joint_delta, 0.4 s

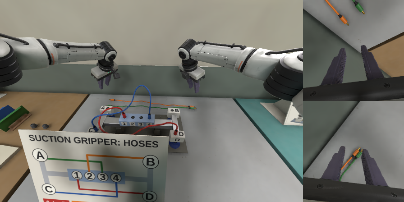R joints 99 15 -105 55 77 -91 -77, 653 -236 160, 22 -41 -89, -89 -45 -1, 39. L joints 107 20 -124 58 86 -76 -84, 675 317 158, 29 44 -85, -85 52 -2, 36. Torso joints 402. Base. Head 2 43. Camera 153 2 516, 73 2 -68, 3 -100 0

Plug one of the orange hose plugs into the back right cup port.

R431454443437424559526497 L400482508522277549585500
